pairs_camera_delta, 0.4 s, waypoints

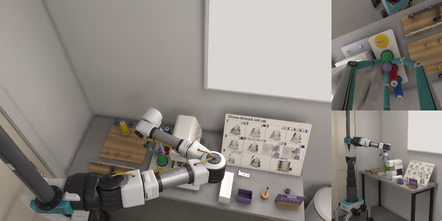R -30 215 1601, 12 62 77, -45 -66 60, 35, tips 0 -23 199, 20 12 199, -21 12 199. Base. Camera 2281, -9 -63 -77

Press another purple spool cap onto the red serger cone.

position x=-41 y=-36 z=-9 grip=-1 thumb thumb_x=+0 thumb_y=+0 thumb_z=+0 index index_x=+0 index_y=+1 index_z=+0 middle middle_x=+1 middle_y=+0 middle_z=+0 | base forward=+0 left=+0 turn_left=+0.0
